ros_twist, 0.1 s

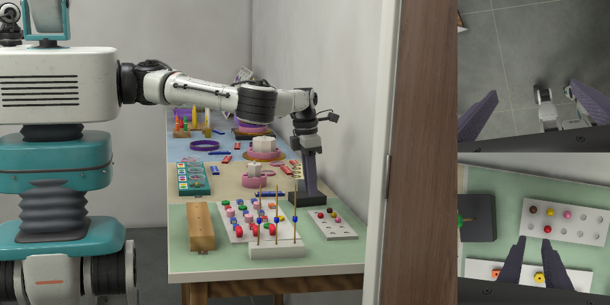R 95 -683 87, 1 -12 -99, -100 1 -1, 28. L 406 172 312, 0 0 -100, 0 -100 0, 128. Base. Camera -1308 -262 556, 96 -13 -24, -13 -99 0

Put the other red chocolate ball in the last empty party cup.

right_twist: {linear: {x: -0.066, y: -0.040, z: -0.091}, angular: {x: 0.00, y: 0.00, z: 0.00}}
right_gripper: {position: 0.028}
left_twist: {linear: {x: 0.000, y: 0.000, z: 0.000}, angular: {x: 0.00, y: 0.00, z: 0.00}}
left_gripper: {position: 0.128}
cmd_vel: {linear: {x: 0.000, y: 0.000}, angular: {z: 0.00}}
